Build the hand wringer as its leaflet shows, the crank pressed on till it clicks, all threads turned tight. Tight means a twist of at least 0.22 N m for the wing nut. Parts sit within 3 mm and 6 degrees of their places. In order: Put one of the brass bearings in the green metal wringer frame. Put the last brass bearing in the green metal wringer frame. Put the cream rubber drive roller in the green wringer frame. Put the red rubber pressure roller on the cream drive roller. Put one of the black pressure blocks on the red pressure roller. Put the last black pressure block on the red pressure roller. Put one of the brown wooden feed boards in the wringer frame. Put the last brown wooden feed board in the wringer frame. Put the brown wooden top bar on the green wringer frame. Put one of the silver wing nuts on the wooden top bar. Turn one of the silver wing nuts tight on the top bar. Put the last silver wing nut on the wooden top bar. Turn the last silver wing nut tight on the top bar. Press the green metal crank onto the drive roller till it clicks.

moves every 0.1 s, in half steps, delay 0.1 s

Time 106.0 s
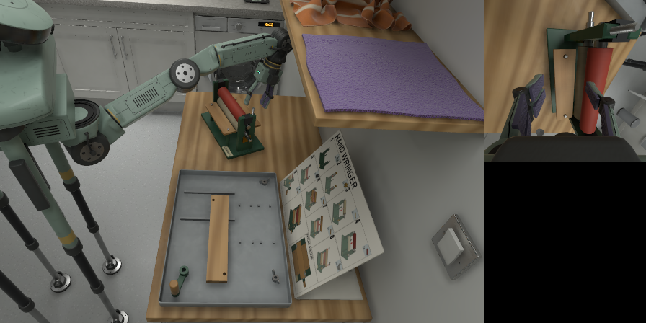C545 R526679509471595486415468459070e465639477

R480440459502504496500e441410509
R471446456503504497500e435432526
R478458461503504497500e446464535
R482468468500504497500e457484533
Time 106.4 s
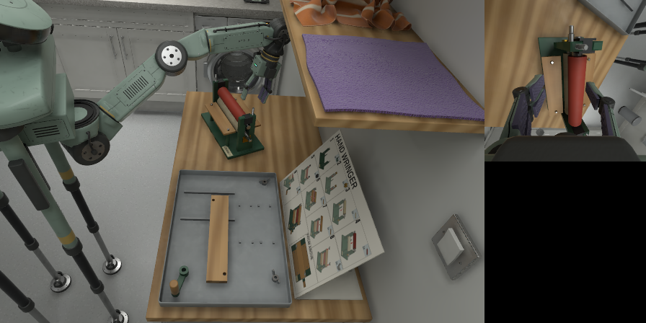C545 R522669501473596489413471461070e456626479

R482468468500504497500e465488526
R481470466e469492520
R472472447500504497500e459490529
R460474423502508496500e445490538
